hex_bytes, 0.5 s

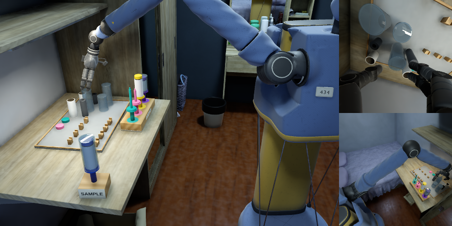R -470 627 1508, -33 94 -5, 15 0 -99, 65, tips 0 -45 176, 15 43 178, -15 43 178. Base. Camera 1658, -1 48 88, 100 2 0

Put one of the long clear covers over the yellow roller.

8708249428007F480FA308008448008007BB7FF8007BC7FF800800800
